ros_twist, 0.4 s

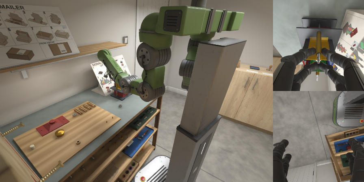R 164 -463 89, 0 0 -100, 0 100 0, 126, tips 18 -74 147, 18 74 147, -18 74 147, -18 -74 147. L 562 78 167, 12 -46 -88, 97 26 -1, 9, tips 18 12 147, 18 -13 146, -18 -6 146, -18 6 146. Base. Camera -328 650 635, 66 -58 -48, -65 -76 3

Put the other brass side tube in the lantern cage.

right_twist: {linear: {x: 0.000, y: 0.000, z: 0.000}, angular: {x: 0.00, y: 0.00, z: 0.00}}
right_gripper: {position: 0.126}
right_thumb: {thumb_x: 0.000, thumb_y: 0.000, thumb_z: 0.000}
right_index: {index_x: 0.000, index_y: 0.000, index_z: 0.000}
right_middle: {middle_x: 0.000, middle_y: 0.000, middle_z: 0.000}
right_ring: {ring_x: 0.000, ring_y: 0.000, ring_z: 0.000}
left_twist: {linear: {x: 0.000, y: -0.001, z: 0.010}, angular: {x: 0.00, y: 0.00, z: 0.00}}
left_gripper: {position: 0.016}
left_thumb: {thumb_x: 0.000, thumb_y: 0.017, thumb_z: 0.001}
left_index: {index_x: 0.000, index_y: -0.018, index_z: 0.001}
left_middle: {middle_x: 0.000, middle_y: -0.020, middle_z: 0.001}
left_ring: {ring_x: 0.000, ring_y: 0.020, ring_z: 0.001}
cmd_vel: {linear: {x: 0.000, y: 0.000}, angular: {z: 0.000}}
